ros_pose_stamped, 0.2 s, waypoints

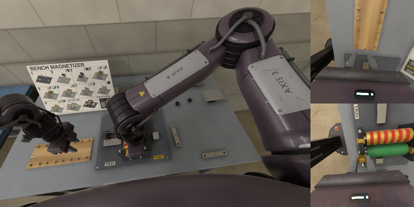R 293 43 981, 0 0 -100, 100 1 0, 25. L 349 328 942, 0 0 -100, 100 2 0, 33. Base. Camera 128 -6 1510, 58 -7 -81, -12 -99 0
right_pose: {position: {x: 0.2926, y: 0.0426, z: 0.9808}, orientation: {x: 0.702, y: 0.712, z: -0.002, w: 0.001}}
right_gripper: {position: 0.0247}
left_pose: {position: {x: 0.3492, y: 0.3281, z: 0.9423}, orientation: {x: 0.700, y: 0.714, z: 0.000, w: 0.001}}
left_gripper: {position: 0.0327}
base: {forward: 0.0000, left: 0.0000, turn_left: 0.000}

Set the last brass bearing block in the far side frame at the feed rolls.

right_pose: {position: {x: 0.2932, y: 0.0428, z: 0.9749}, orientation: {x: 0.702, y: 0.712, z: -0.001, w: 0.000}}
right_gripper: {position: 0.0199}
left_pose: {position: {x: 0.3494, y: 0.3279, z: 0.9423}, orientation: {x: 0.700, y: 0.714, z: 0.000, w: 0.001}}
base: {forward: 0.0002, left: -0.0002, turn_left: 0.000}
